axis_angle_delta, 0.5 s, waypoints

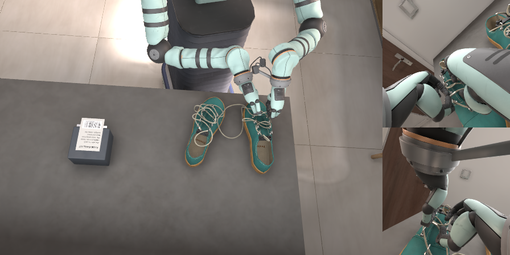R 548 31 95, 54 38 -75, 84 -29 46, 7, tips 14 25 91, 15 53 92, 5 36 62. L 553 63 90, 3 -4 -100, -99 11 -4, 0, tips 14 -31 91, 16 -43 92, 6 -37 57. Base. Camera 917 -356 1014, -36 14 -92, 23 97 6

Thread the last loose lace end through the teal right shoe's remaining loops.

right position: 0.3 0.9 -0.3; rotation: -0.03 -0.49 0.87 5.8; gripper: 0.6; thumb: 0.0 0.1 0.0; index: -0.1 0.0 0.0; middle: 0.0 0.0 0.0
left position: 0.0 0.0 0.0; rotation: 0.09 -0.75 -0.66 0.1; thumb: 0.1 -0.3 -0.1; index: 0.1 0.4 -0.3; middle: 0.0 0.0 -0.1
base: 0.0 0.0 0.1
